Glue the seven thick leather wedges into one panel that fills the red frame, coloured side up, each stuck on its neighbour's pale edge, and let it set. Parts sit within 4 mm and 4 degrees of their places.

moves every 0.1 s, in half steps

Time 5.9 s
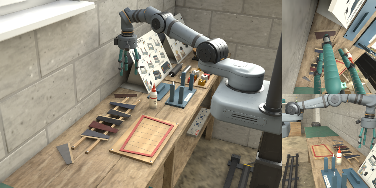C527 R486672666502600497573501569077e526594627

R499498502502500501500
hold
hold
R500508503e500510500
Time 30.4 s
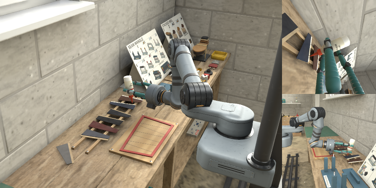C527 R488684635422513561466409477052e544617602

R423484439500472500500
R429484444500474500500
R450490460500480500500
R471494475502488501500
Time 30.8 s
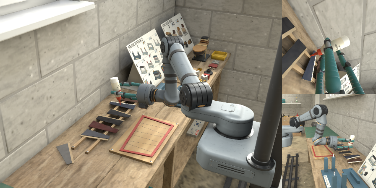C527 R474681624412514545471409471052e536613598

R488496490502494501500
R495498496
hold
hold
hold
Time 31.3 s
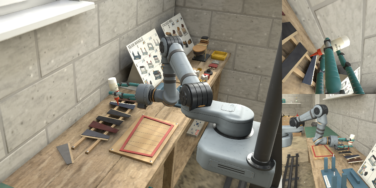C527 R472681622411513543472409470052e535613598

R481512510
R465526520498500499500
R462536523
R469536521
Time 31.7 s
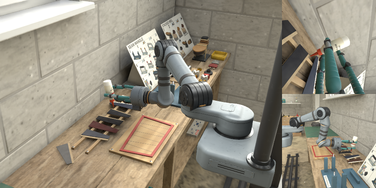C527 R465687626410513542472409470052e530617598

R485524511
R500512503
R515504492
R526500485
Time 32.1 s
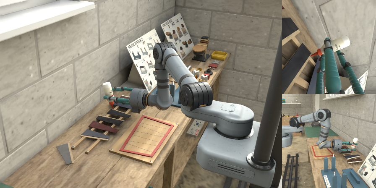C527 R466690626411514543471409470052e529620598

R537498479
R544498474
R545500473
R546500471
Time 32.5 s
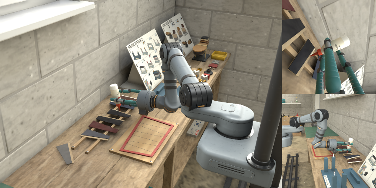C527 R475689620411514543471409470052e536621601

R546500471e553512506
R546500471
R542500473
R538500477e551508505
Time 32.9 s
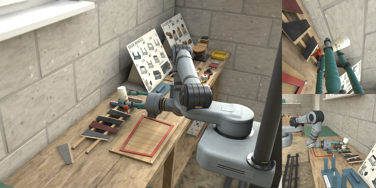C527 R485689614411514543471409470052e548623602

R527498484e541504496
R514492491e523492491
R500484494500496500500e507478485
R487478494500492500500e496466480
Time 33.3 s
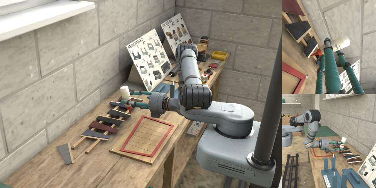C527 R487687612410514541472409470052e553622600

R462478488500484500500e475460473
R442484481500474500500e462468480
R425488477500468500500
R417486476500466500500
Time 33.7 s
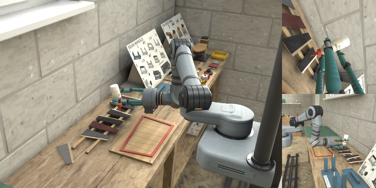C527 R473684608403514521479409465052e546615596

R419488475500466500500
R430488477500468500500
R451490484500478500500
R471494491500488500500
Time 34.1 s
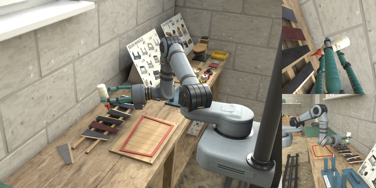C527 R460681603401514501486409461052e536612595

R487496494
R496498499500498500500
hold
hold
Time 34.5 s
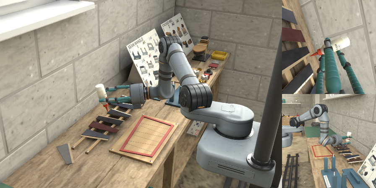C527 R459681603401515499487409461052e534612595

R500498500
hold
hold
hold
R483512507
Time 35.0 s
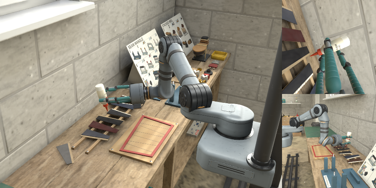C527 R459681603401515499487409461052e534612595

R464524514
R455532519502500501500
R457534519502502501500
R475526513
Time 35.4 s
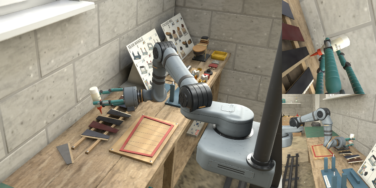C527 R450687607401513499488409460052e528620596

R495514503
R511504496
R521500491
R535500488
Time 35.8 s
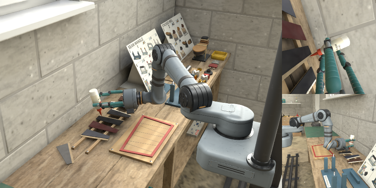C527 R451689606401514500487409460052e528621596

R544500486
R548498484
R550500482
R550500482
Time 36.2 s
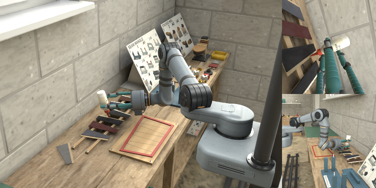C527 R461690602401514500487409460052e535620599

R550500482
R551500481
R548500481
R544498483
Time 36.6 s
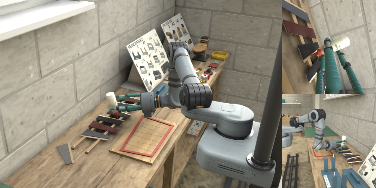C527 R472690598401514500487409460052e545621602

R537498485
R523494491
R510490495
R498484490
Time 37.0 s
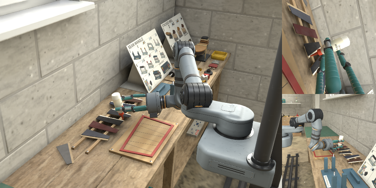C527 R478688596401514500487409460052e550620603

R486480480499498502500
R467482461499494502500
R450488441500492500500
R439490426500492500500
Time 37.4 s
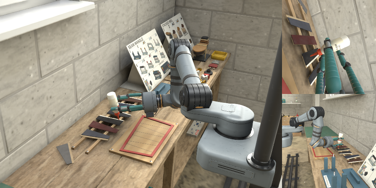C527 R472685588401514496489409460052e543616598

R433490418500492500500
R432490417502492501500
R433490418500490500500
R439490423500490500500
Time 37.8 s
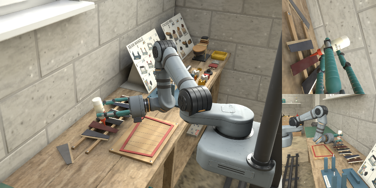C527 R457683570402514489492409460052e526614586

R446490432500492500500
R463494452
R477496472500498500500
R489498488
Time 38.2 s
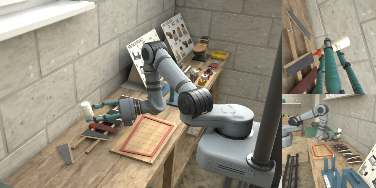C527 R448681559402514486493409459052e516612575

hold
hold
R500498500
hold
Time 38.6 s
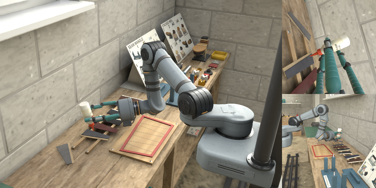C527 R447681558402514485493409459052e515612575

hold
hold
R486506504
R468514507
R447524512
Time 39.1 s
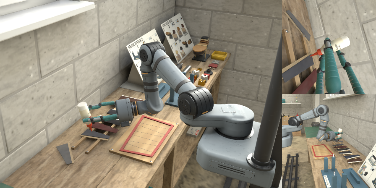C527 R444683559402514485494409459052e513614574

R437528514500500500500
R453528512
R477524509
R493514505
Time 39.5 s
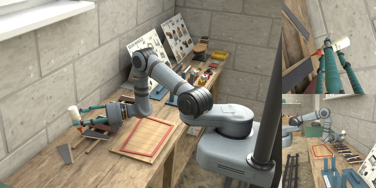C527 R433689561402513484494409459052e506620572

R504506498
R517500496
R531500495
R542498491
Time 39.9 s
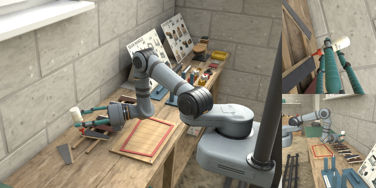C527 R437689561402514485493409459052e508620573

R547500488
R550500488
R551500486
R550498488e540508521
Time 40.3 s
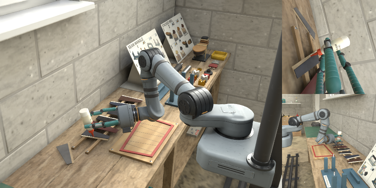C527 R448690558402514485493409459052e514621578

R549500487
R549502487
R546500490
R536498492
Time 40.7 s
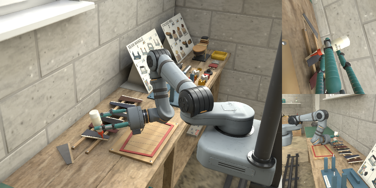C527 R458690556402514485493409459052e523623583

R525496493e526502509
R510486495e519486487
R497476495e507468477
R478480489500496500500e486470464
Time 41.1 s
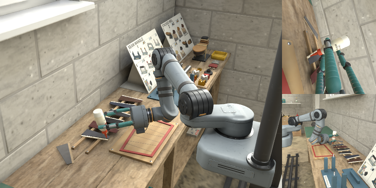C527 R461687554402514485493409459052e527620581

R458490482499496502500e460484457
R433496471499494502500e438488443
R416496462500492500500e427486434
R408494457500490500500
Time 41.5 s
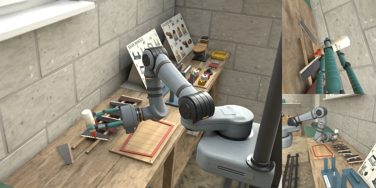C527 R448685548403513479496409459052e515617570

R408494457500490500500
R415498461501492498500
R424496466501494498500
R446496474500496500500
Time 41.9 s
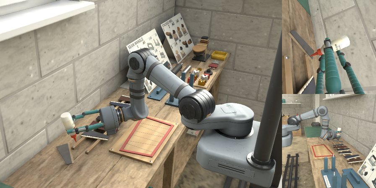C527 R429684539405514472499409459052e502615557

R468496485500498500500
R485498495
hold
R500500500
hold
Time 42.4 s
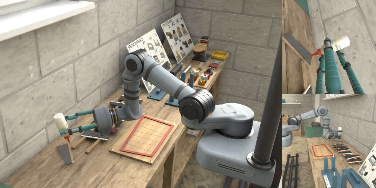C527 R424684537405514471499409459052e500615554

hold
R494510519
R488522538
R485530551502498501500
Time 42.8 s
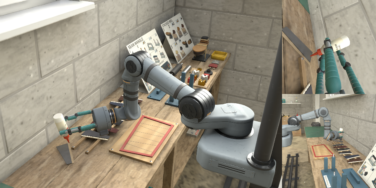C527 R422687543405513470500409459052e500618557

R486532549
R494526532
R499518510
R502508491
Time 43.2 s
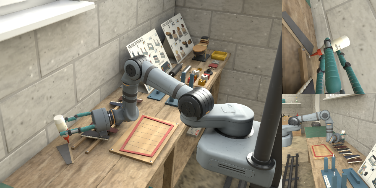C527 R421692548406513470501409458052e499625563

R506500481
R510498467
R515500455
R516500451
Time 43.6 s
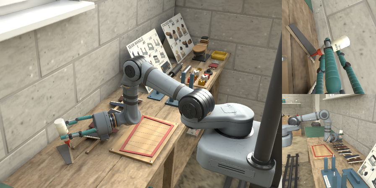C527 R424692540405514470500409458052e498624559

R515500449
R515500449
R516500448
R516500448
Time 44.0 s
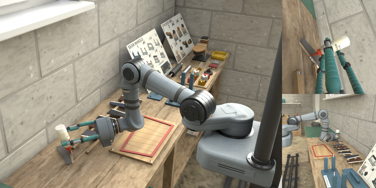C527 R427693529405514470500409458052e497624551

R515500449
R515500452
R514500454
R510498467
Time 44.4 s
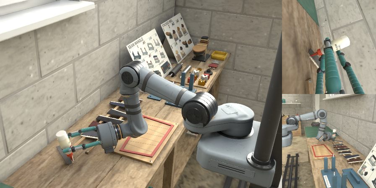C527 R430693518406514470500409458052e495624544

R506494481
R501484496
R496474510
R490474533
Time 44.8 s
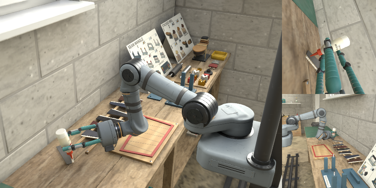C527 R430689519406514470500409458052e496621542

R483480557
R478482574
R476482577
R483484559
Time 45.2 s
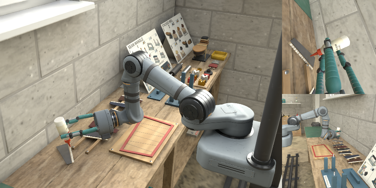C527 R425685534406513470501409458052e499617552

R491492535
R495496515
R498496506
R499498502
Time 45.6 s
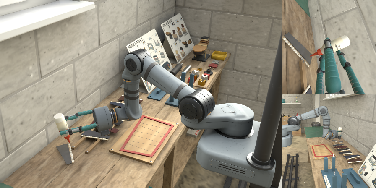C527 R424684537406513470500409458052e500616555

hold
hold
R509500508509502502500
R521500521519502506500
R541498541533504510500
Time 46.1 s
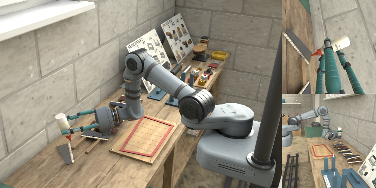C527 R426684539405514472501412452052e501615556

R558498561549504514500
R569498570562504514500
R574500577569506515500
R575500578570506513500
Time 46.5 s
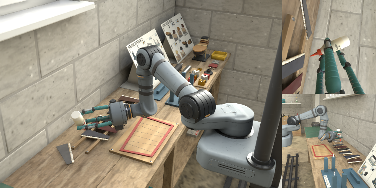C527 R441684555403514483506443418052e513614567

R576500577570506511500
R575500578570506508500
R577502580571506506500
R577502580571506503500
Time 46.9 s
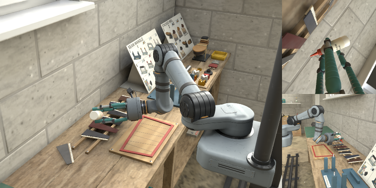C527 R458684572401514495504494400052e530615576

R577500580571506501500
R577500580572506499500
R578500578571506498500
R578500578571508495500
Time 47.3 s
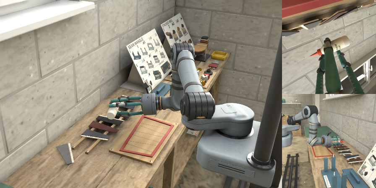C527 R475684589401514507500547412052e548615580

R577500580570508492500
R575500578570506489500e562510480
R575500578571506488500e557514480
R576500577570508487500
